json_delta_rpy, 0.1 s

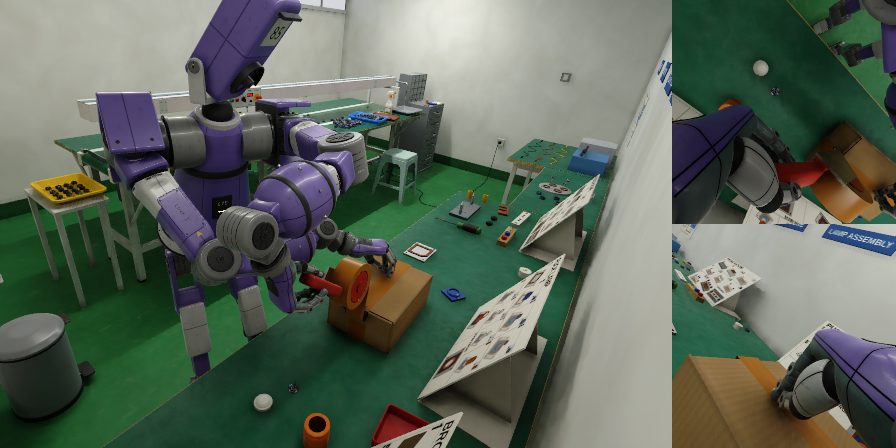R 304 377 916, 27 43 -86, 44 74 51, 0, tips 13 48 122, 22 50 125, 4 53 126, -12 51 122. L 455 44 1078, -11 93 -35, -8 34 94, 18, tips 17 -28 124, 23 -62 126, 5 -60 125, -12 -49 120. Base. Camera 953 -280 1522, -72 52 -46, 55 83 8

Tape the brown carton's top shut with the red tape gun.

{"right": {"thumb": {"thumb_x": 0.0, "thumb_y": -1.0, "thumb_z": 0.5}, "index": {"index_x": 0.2, "index_y": 1.7, "index_z": 0.9}, "middle": {"middle_x": -0.5, "middle_y": 1.1, "middle_z": 1.0}, "ring": {"ring_x": 0.0, "ring_y": 1.3, "ring_z": 0.0}}, "left": {"position": {"x": 0.4, "y": -0.1, "z": -5.2}, "grip": 0.03}}
